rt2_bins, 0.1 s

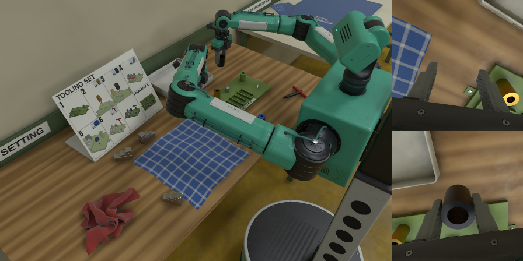R 714 -289 117, 1 0 -100, -6 -100 0, 40. L 651 -5 104, 2 0 -100, 23 -97 0, 56. Base. Camera -62 946 1023, 43 -58 -69, -80 -60 -1

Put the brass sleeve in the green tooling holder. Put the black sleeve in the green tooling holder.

0 114 139 128 128 128 128 187 133 147 128 128 128 150 126 128 128 128
